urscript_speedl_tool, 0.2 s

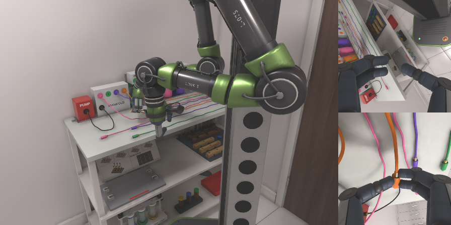R -212 518 1209, -23 96 -15, 41 -4 -91, 5, tips 0 -9 127, 12 13 131, -12 13 132. L -25 383 761, 20 77 61, -18 64 -75, 21, tips 0 20 130, 12 -18 131, -12 -18 131. Base. Camera 591, -1 40 92, 100 4 0

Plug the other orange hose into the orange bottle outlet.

speedl(in_tool([0.042, -0.068, -0.162, 0.15, 0.03, 0.69]), a=5) # right
rq_move(255) # right
set_thumb([0.000, 0.000, 0.000]) # right
set_index([0.000, 0.000, 0.000]) # right
set_middle([0.000, 0.000, 0.000]) # right
speedl(in_tool([0.000, 0.000, 0.000, 0.00, 0.00, 0.00]), a=5) # left
rq_move(212) # left
set_thumb([0.000, 0.000, 0.000]) # left
set_index([0.000, 0.000, 0.000]) # left
set_middle([0.000, 0.000, 0.000]) # left
set_base([0.000, 0.000, 0.00])
